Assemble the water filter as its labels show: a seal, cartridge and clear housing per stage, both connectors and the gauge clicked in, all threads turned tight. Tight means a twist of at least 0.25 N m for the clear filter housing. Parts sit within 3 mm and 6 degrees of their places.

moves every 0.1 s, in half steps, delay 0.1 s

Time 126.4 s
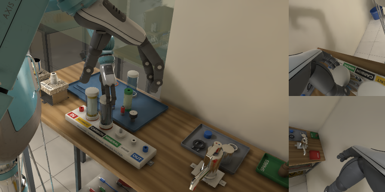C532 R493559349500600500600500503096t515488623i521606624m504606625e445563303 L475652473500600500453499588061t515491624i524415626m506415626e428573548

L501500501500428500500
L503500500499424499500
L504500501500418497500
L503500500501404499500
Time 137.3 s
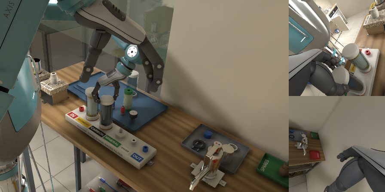C532 R493559349500600500600500503096t515488623i521606624m504606625e445563304 L475653474500600500594501534049t517486624i524422626m506421626e454580525

L502496491t499500500i500499500m499500500
Lt499501500m499499500
Lt499501500i500499500m500498500
L500484497t499502500i500498500m500498500
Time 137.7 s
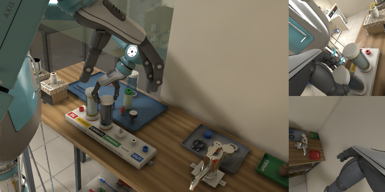C532 R493559349500600500600500503096t515488623i521606624m504606625e445563304 L475652473500600499594500533053t517487625i525420626m506419626e454580525

L500468500500498500500t499504500i499496500m500495500e496482504
L499464516500488500500t499507500i499493500m500495500e484476521
L500472535500476500500t499504500i499495500e472480537
L499486567500460500500e450490560
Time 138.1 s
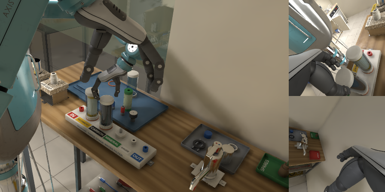C532 R493559349500600500600500503096t515488623i521606624m504606625e444562303 L475647474500600499593500536061t516491625i524416626m506415626e453576527

L498492593500444500500e428494575
L498498609500434500500e411498579
L498504612500432500500e411500567
R499500499 L496508611500432500500t500499500e412502558
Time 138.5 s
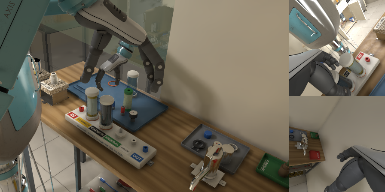C532 R493559349500600500600500503096t515488623i521606624m504606625e445563303 L475645492501600499574500568065t515493625i523414626m506414626e439575541

L498510612500432500500e420502546
L498512612500434500500
L498514612500434500500
L498518609501432501500
